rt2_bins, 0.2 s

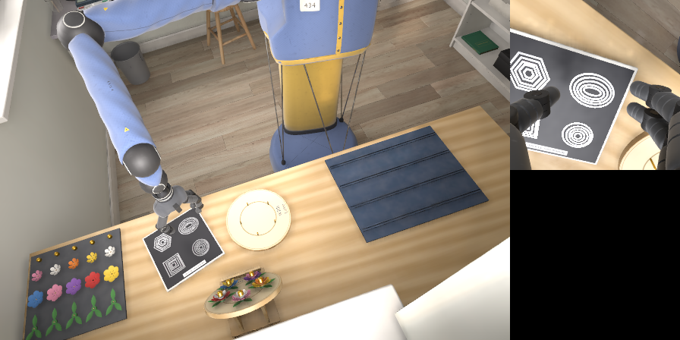R 714 -574 840, 0 0 -100, -68 73 0, 88, tips 0 -57 177, 15 54 178, -15 54 178. Base. Camera 1193 -225 1848, -53 -7 -84, 7 99 -13

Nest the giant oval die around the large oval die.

0 117 132 158 128 128 128 104 128 128 128 128 128 128 128 128 128 128 128 128
